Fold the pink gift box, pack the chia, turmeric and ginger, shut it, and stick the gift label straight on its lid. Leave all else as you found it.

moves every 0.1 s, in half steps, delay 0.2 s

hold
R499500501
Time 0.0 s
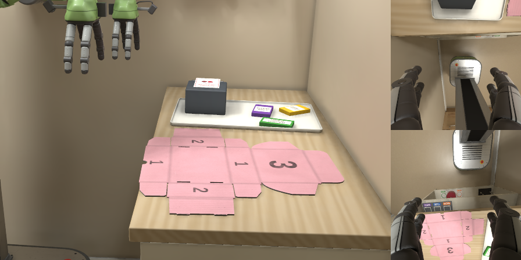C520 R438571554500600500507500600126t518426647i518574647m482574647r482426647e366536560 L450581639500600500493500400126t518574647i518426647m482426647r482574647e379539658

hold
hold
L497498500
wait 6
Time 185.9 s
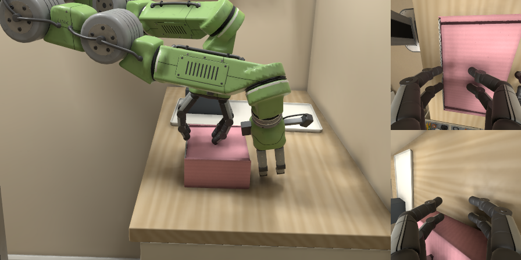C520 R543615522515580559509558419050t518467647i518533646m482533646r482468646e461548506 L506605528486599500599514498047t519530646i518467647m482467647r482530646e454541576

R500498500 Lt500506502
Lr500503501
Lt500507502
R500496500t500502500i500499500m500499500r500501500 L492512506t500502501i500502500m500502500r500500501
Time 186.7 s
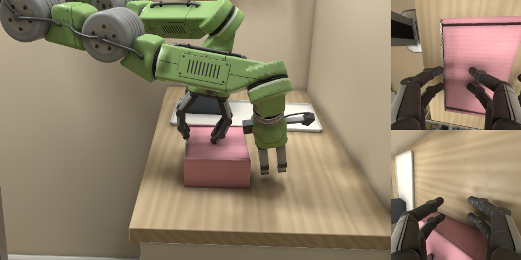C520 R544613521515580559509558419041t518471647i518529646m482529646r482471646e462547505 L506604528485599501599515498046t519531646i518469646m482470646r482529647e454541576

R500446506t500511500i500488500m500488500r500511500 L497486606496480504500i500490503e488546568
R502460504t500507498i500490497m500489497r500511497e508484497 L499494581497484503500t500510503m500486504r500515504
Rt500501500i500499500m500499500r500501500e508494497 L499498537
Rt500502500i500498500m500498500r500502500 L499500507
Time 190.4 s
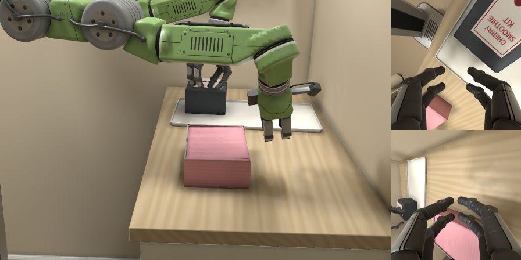C520 R546599522515580559509558419006t518489646i518511646m482511646r482489646e461541506 L509598609482597482581525553042t519529647i518471647m482471647r482529646e444550622

R496446502e503452500 L497446500e506452500
R496442502e503446500 L496440502e504446501
R496446502e506448500 L496446502e504448501
R496450502e506450500 L497452500e504452501
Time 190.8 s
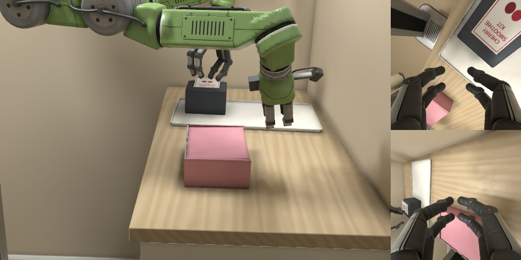C520 R546590522515580559509558419006t518489646i518511646m482511646r482489646e461534506 L509589609482597482581525553042t519529647i518471647m482471647r482529646e444543622

R497458500e506454500 L497460500e506458500
R497472500e506464500 L499472501e503470500
Le504486501
hold
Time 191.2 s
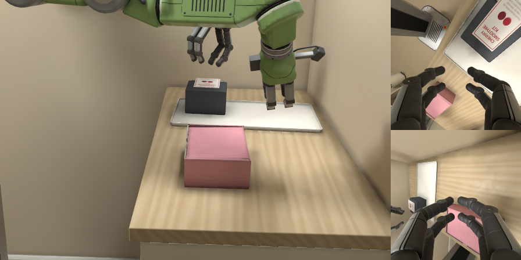C520 R546580522515580558509558419006t518489646i518511646m482511646r482489646e461524506 L509579609482597482581525553042t519529647i518471647m482471647r482529646e444533622

hold
L497498500
hold
L498502514499492501500
L499514548496474504500e501500525
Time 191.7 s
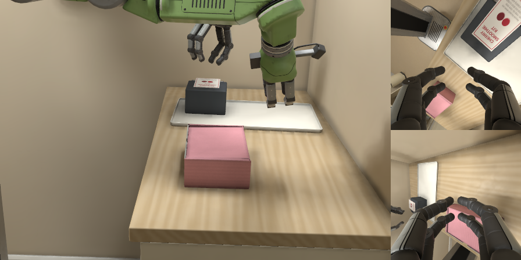C520 R546580522515580558509558419006t518489646i518511646m482511646r482489646e461522506 L509579609482597482581525553042t519529647i518471647m482471647r482529646e444531622

R497498503 L500526579495458506500e499500543
L501532593493450507500e499504548
L502532595493450507500e500508550
L502532592495450506500
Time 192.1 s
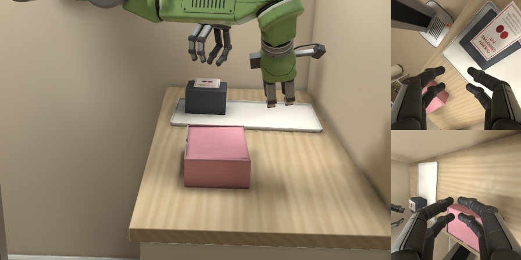C520 R546580522515580559509558419006t518489646i518511646m482511646r482489646e462522506 L510582617482596477571529565042t519529647i518471647m482471647r482529646e444531626

L502530592495450506500
L502530589495450506500
L501530591495450506500
L501530591495450506500
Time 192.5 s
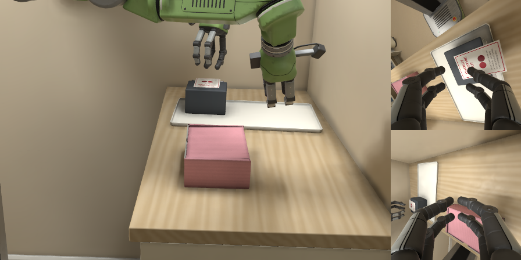C520 R546580522515580558509558419006t518489646i518511646m482511646r482489646e461522506 L511589636488593466541536584042t519529647i518471647m482471647r482529646e444533636

L500524576496458504500
L499514543499476501500
hold
hold
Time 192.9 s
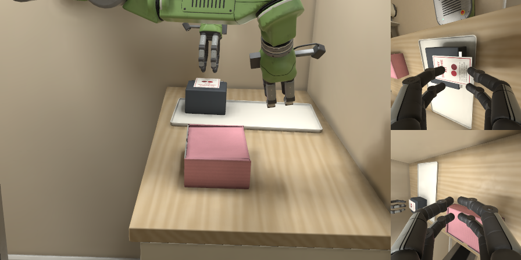C520 R546580522515580558509558419006t518489646i518511646m482511646r482489646e461522506 L512595654496591459509541591042t519529647i518471647m482471647r482529646e444534646

hold
hold
hold
hold
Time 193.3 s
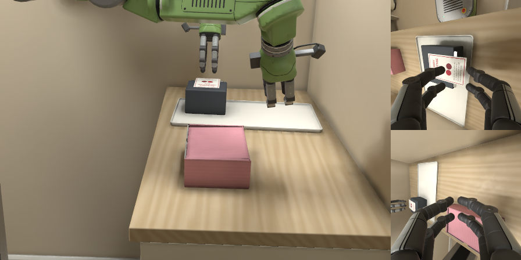C520 R546580522515580558509558419006t518489646i518511646m482511646r482489646e461522506 L512596656497591459506541591042t519529647i518471647m482471647r482529646e444534647

L499498499
hold
hold
L497524497
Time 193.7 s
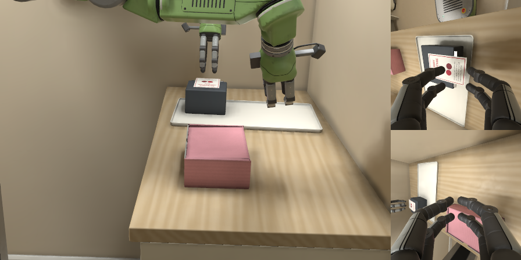C520 R546580522515580558509558419006t518489646i518511646m482511646r482489646e462522506 L512596655497591459506541591042t519529647i518471647m482471647r482529646e444534647

L497546494
L494544486
L496524480
L495504479
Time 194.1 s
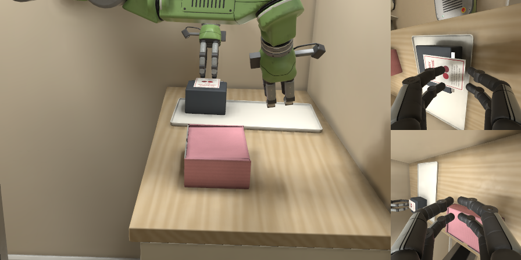C520 R546580522515580558509558419006t518489646i518511646m482511646r482489646e461522506 L512602655497591459506541591042t519529647i518471647m482471647r482529646e444536647

L497488483500500500500t500497500i500503500m500503500r500498500
L495480490t500495500i500505500m500505500r500495500
L497484497t500495500i500505500m500505500
L499488501t500495500i500505500m500505500r500495500
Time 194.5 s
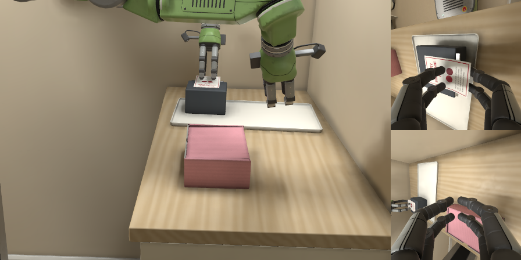C520 R546580522515580558509558419006t518489646i518511646m482511646r482489646e461522506 L512602651497591459506541591039t519527647i518473647m482473647r482528646e443538645

L499490501t500495500i500505500m500505500r500496500
L497492503t500495500i500505500m500505500r500496500
L496492502t500495500i500505500m500505500r500496500
L497492500t500495500i500505500m500505500r500496500
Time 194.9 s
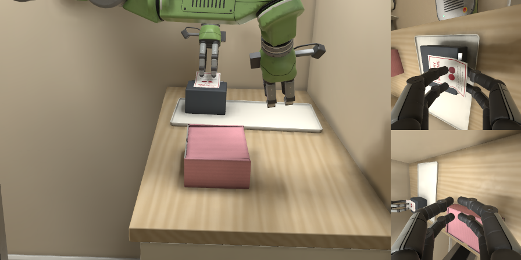C520 R546580522515580558509558419006t518489646i518511646m482511646r482489646e462522506 L511600651497591459506541591026t519521647i518479647m482479647r482522646e443537645

L497492500t500495500i500505500m500505500r500496500
L497494500t500495500i500505500m500505500r500496500
L497494500t500495500i500505500m500505500r500496500
Lt500495500i500505500m500505500r500496500
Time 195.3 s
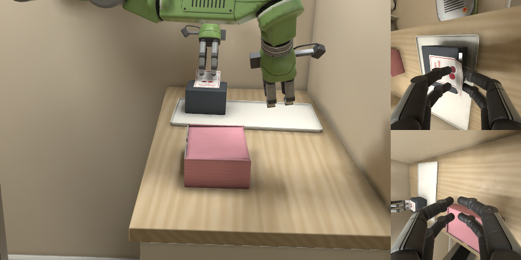C520 R546580522515580558509558419006t518489646i518511646m482511646r482489646e461522506 L511599651497591459506541591014t519514647i518485647m482485647r482518646e443537645

L499496499t500495500i500505500m500505500r500496500
L499496499t500495500i500505500m500506500r500495500
L499494499t500495500i500505500m500506500r500495500
Li500505500r500495500
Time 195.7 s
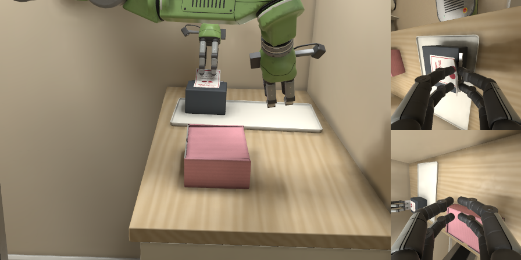C520 R546580522515580558509558419006t518489646i518511646m482511646r482489646e462522506 L511599651497591459506541591002t519508647i518491647m482490647r482513646e443536645

L497496500i500501499r500495500
L497496500t500498499m500501499r500495500
Lt500495498i500506498m500506498r500497499
Lt500492496i500514494m500512494r500492495
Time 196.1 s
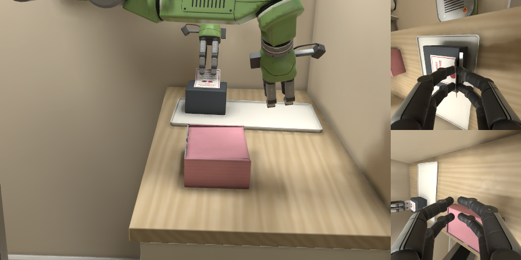C520 R546580522515580558509558419006t518489646i518511646m482511646r482489646e461522506 L511598651497591459506541591000t519506648i518492647m482493648r482508647e443536645

L497496497t500488494i500519491m500518491r500486492
L497482497t500487493i500519490m500518490r500485492
L497466494i500518491m500518491r500486493
L495456493
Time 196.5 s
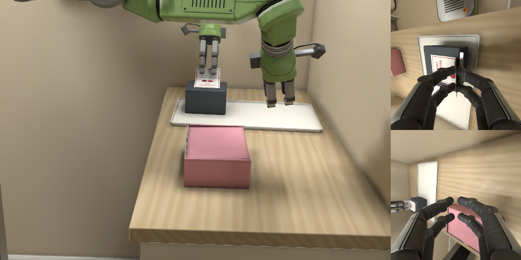C520 R546580522515580558509558419006t518489646i518511646m482511646r482489646e461522506 L511597651497591459506541591000t519505647i518493647m482495647r482506646e443536645

L495452493t500488494
L498444490
L498436487
L497430486
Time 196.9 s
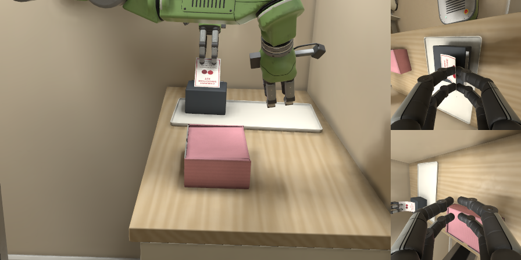C520 R546580522515580558509558419006t518489646i518511646m482511646r482489646e461522506 L511588650497591460506541591000t519505646i518494646m482496646r482507646e442532644

L495432487
L497458492
L498484496
hold
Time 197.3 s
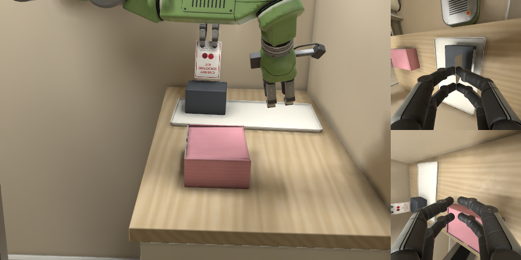C520 R546580522515580558509558419006t518489646i518511646m482511646r482489646e462522506 L511575647498591460506540591000t519505646i518494646m482496646r482507646e441525643

L497498500
hold
hold
hold
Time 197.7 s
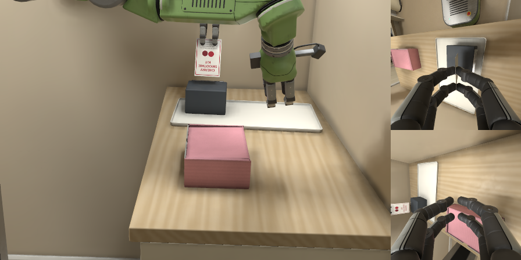C520 R546580522515580558509558419006t518489646i518511646m482511646r482489646e462522506 L511574647497591459506541591000t519505646i518494646m482496646r482507646e442523643

hold
R462510509497490509500e492520506 L518510465491486495500e503500500
R426522518496482519500e482526513 L538522429485472489500
R409530522495480523500e477520516 L543526409483464487500
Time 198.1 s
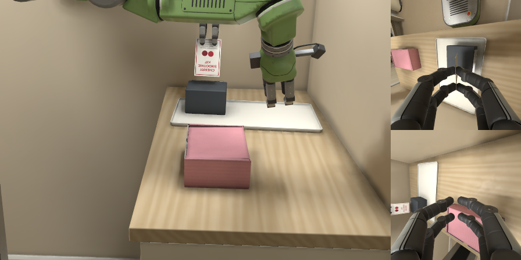C520 R545580522515580558509558419006t518489646i518511646m482511646r482489646e461522506 L511574646498591459506541591000t519505646i518494646m482496646r482507646e441523643

R409526522495478523500e479506516 L536520405480462484500
R407528523497478524500e493498510 L519516400477460484500e449580461
R407528523497478524500e482514516 L500510397477458484500e465560476
R407530523497478524500e480522519 L489504391477458484500
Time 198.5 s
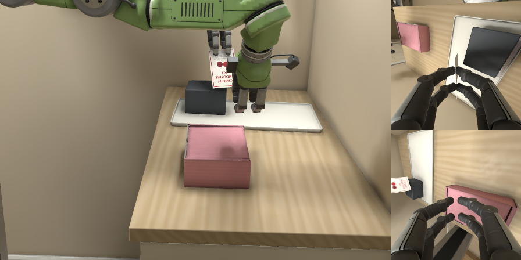C520 R527586526494583556512556418006t518489646i518511646m482511646r482489646e456527509 L521579628518584449488553584000t519505646i518494646m482496646r482507646e437529637

R414526522497478521500e492508512 L486496392477456481500e401558454
R443518515498486514500e492502512 L480502389474456481500e440546474
R476506505499494507500 L483502389474456484500
R496498502 L484500390475456483500
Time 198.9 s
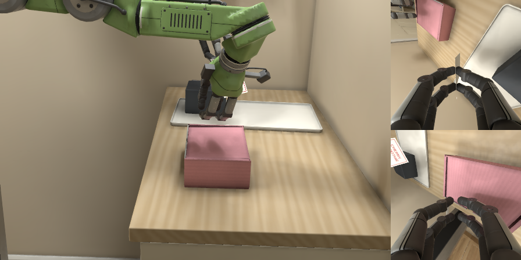C520 R509592531473581552515557419006t518489646i518511646m482511646r482489646e451529513 L520580605543572446471568568000t519505646i518494646m482496646r482507646e420542628

L482506390475456483500
L480506395475458483500
L472514401477460484500
L460524411480464484500
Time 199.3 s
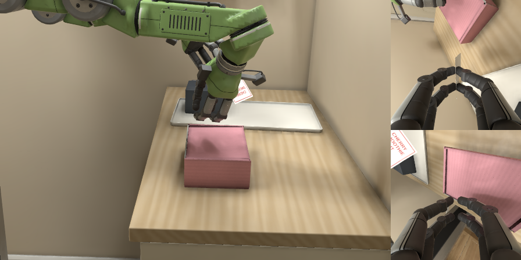C520 R508593531471581551515557419006t518489646i518511646m482511646r482489646e451529513 L518580583566557452462581544000t519505646i518494646m482496646r482507646e402548622

L447532421483468487500
L442536427484474488500
L444536429484476488500
R500498500 L454530441485478489500
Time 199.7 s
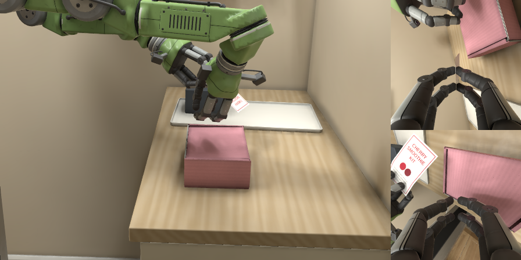C520 R508592531471581551515557419006t518489646i518511646m482511646r482489646e451529513 L510585565582545464461589523000t519505646i518494646m482496646r482507646e392550624

L475512468
hold
hold
hold
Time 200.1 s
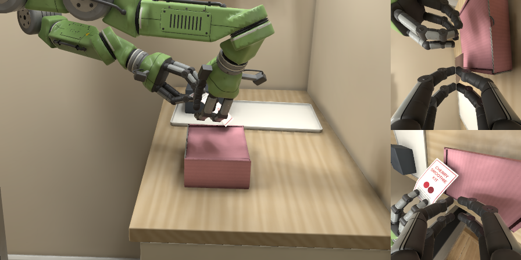C520 R508592531471581551515557419006t518489646i518511646m482511646r482489646e451529513 L503590555588537470465593512000t519505646i518494646m482496646r482507646e391556626

hold
hold
L499500504
hold
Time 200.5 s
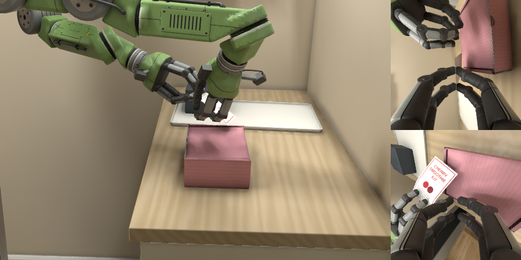C520 R508592531471581551515557419006t518489646i518511646m482511646r482489646e451529513 L503590556588538470464593512000t519505646i518494646m482496646r482507646e391556626

hold
hold
B500498501
B499492505
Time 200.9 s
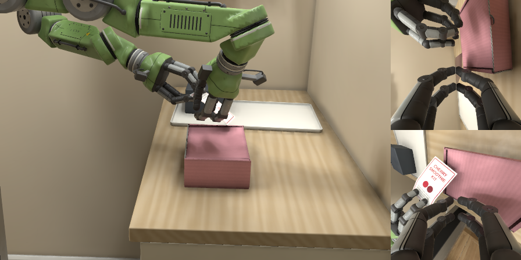C520 R508592531471581551515557419006t518489646i518511646m482511646r482489646e451529513 L503590556588538470464593512000t519505646i518494646m482496646r482507646e391556626

B499482512
Li500517492r500485492 B498471520
B498461526
B497452531
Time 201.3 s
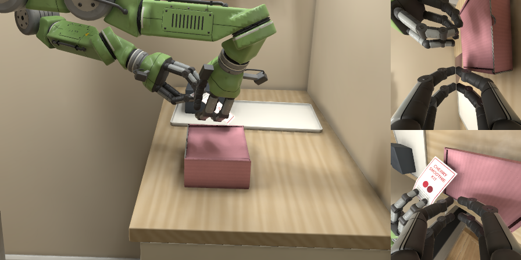C520 R509592530470581550517556419006t518489646i518511646m482511646r482489646e452529511 L503590556588537472464593511000t519505646i518494646m482496646r482507646e390556623

B497446535
B497441539
B498439541
B498439540
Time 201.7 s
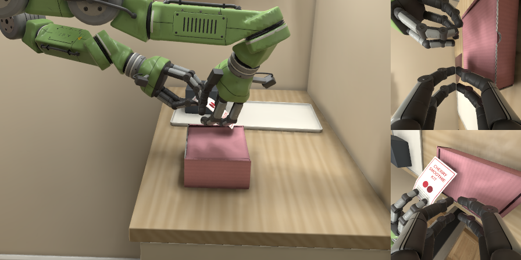C520 R512592521465581548524557421006t518489646i518511646m482511646r482489646e456529499 L504590546591538481463593508000t519505646i518494647m482496646r482507646e385556605

B498441539
B498446536
B498452532
B498460527
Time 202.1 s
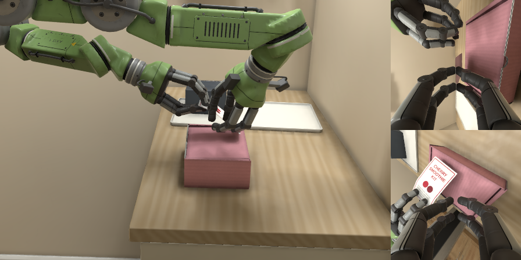C520 R517592512460581543533557425006t518489646i518511646m482511646r482489646e465529484 L506590535592538492463593504000t519505646i518494647m482496646r482507646e382556580

B498469521
B498479514
B499490507
L496498504
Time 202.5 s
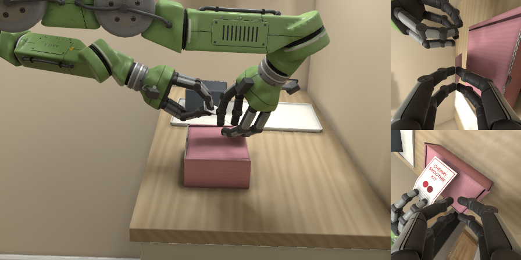C520 R521592507457581540539557427006t518489646i518511646m482511646r482489646e471529474 L509590529593538498462593501000t519505646i518494647m482496646r482507646e380556564

hold
hold
hold
hold
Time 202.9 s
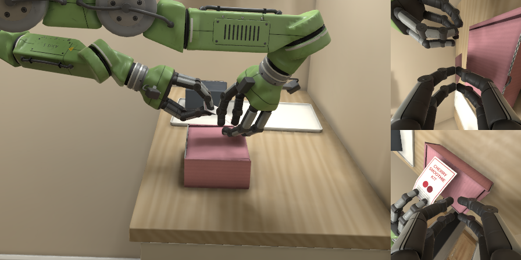C520 R521592507457581540539557427006t518489646i518511646m482511646r482489646e472529473 L508590530593538499462593500000t519505646i518494646m482496646r482507646e380556561

hold
hold
hold
hold
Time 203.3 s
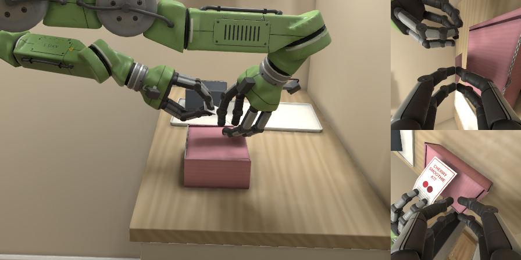C520 R521592507457581540539557428006t518489646i518511646m482511646r482489646e472529473 L509590529593538499462593501000t519505646i518494647m482496646r482507646e380556561

R494498497 L496518499500500506500
R493500490500502500500 L493536493500500511500
R493500490 L490542490501500514500
L487538493499500516500
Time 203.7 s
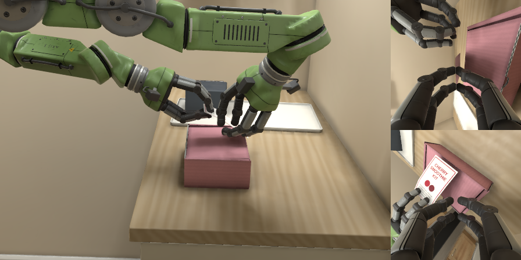C520 R521592506457581540539557427006t518489646i518511646m482511646r482489646e472529472 L508592529592540499460592501000t519505646i518494647m482496646r482507646e381556561

L484530496499500516500
L482524499499500513500
L486514501500500508500
R497498500
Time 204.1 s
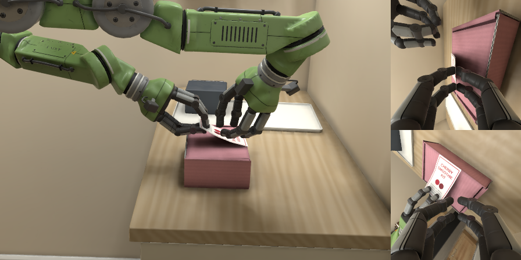C520 R520593505457581540538557427006t518489646i518511646m482511646r482489646e471529472 L506600528587549499451587500000t519505646i518494647m482496646r482507646e382556560

hold
hold
hold
L497498503500502500500
hold
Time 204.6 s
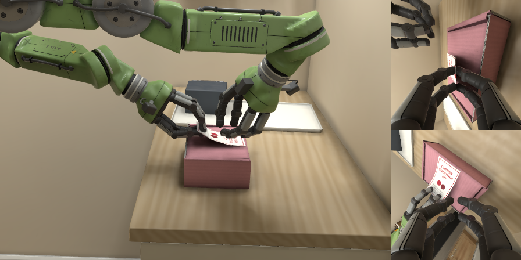C520 R520592505457581540538557427006t518489646i518511646m482511646r482489646e471529472 L505601528586552499448586501000t519505646i518494647m482496646r482507646e382555560

L497498503499504499500
L497498503499504499500
hold
hold
